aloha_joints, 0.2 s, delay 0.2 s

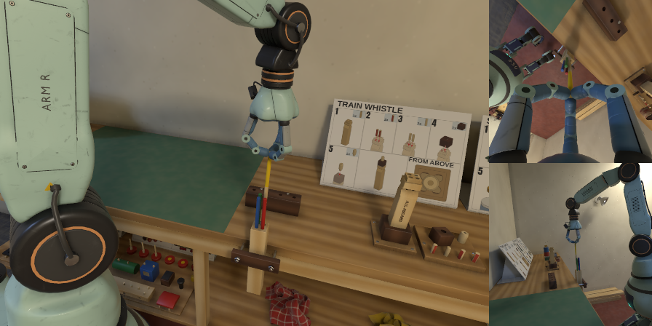R joints 22 -7 112 5 65 37, 328 -123 252, 0 0 -100, 49 -87 0, 3, tips 0 -9 131, 8 5 131, -8 5 132. Torso joints 179. Camera -173 -370 525, 75 47 -46, 54 -84 4
[0.380, -0.127, 1.960, 0.081, 1.132, 0.647, 0.02, 0.000, -0.009, 0.131, 0.008, 0.005, 0.131, -0.008, 0.005, 0.132, 0.179]

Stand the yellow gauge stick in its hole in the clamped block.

[0.386, -0.116, 1.972, 0.083, 1.111, 0.639, 0.06, 0.000, 0.007, 0.118, -0.013, -0.007, 0.109, 0.014, -0.008, 0.108, 0.179]
